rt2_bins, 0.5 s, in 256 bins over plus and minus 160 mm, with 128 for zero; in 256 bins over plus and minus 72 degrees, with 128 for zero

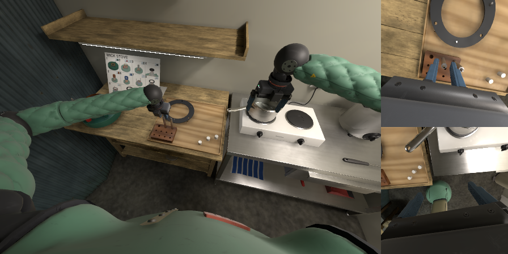R 586 -260 1124, 0 0 -100, 0 -100 0, 110. L 670 213 935, 25 -3 -97, -14 -99 -1, 28. Base. Camera 137 6 1556, 60 5 -80, 9 -100 0

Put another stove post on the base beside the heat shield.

0 128 128 128 128 128 128 0 128 128 83 128 128 128 190 128 128 128
